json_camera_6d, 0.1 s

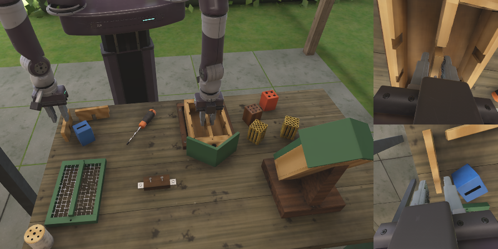R -449 -26 961, -1 70 72, 99 -12 12, 30. L 76 -13 1011, -1 70 72, -99 8 -9, 26. Base. Camera 763, 0 -70 -71
{"right": {"position": [-0.449, -0.026, 0.961], "rotation": [-0.170, -0.709, 0.685, 0.985, -0.118, 0.122], "gripper": 0.030}, "left": {"position": [0.076, -0.013, 1.011], "rotation": [0.120, 0.714, -0.690, -0.993, 0.082, -0.088], "gripper": 0.026}, "base": [0.000, 0.000, 0.000]}

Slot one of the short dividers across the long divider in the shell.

{"right": {"position": [-0.450, -0.025, 0.961], "rotation": [-0.170, -0.709, 0.685, 0.986, -0.118, 0.122], "gripper": 0.030}, "left": {"position": [0.076, -0.014, 1.011], "rotation": [0.120, 0.714, -0.690, -0.993, 0.083, -0.088], "gripper": 0.026}, "base": [0.000, 0.000, 0.000]}
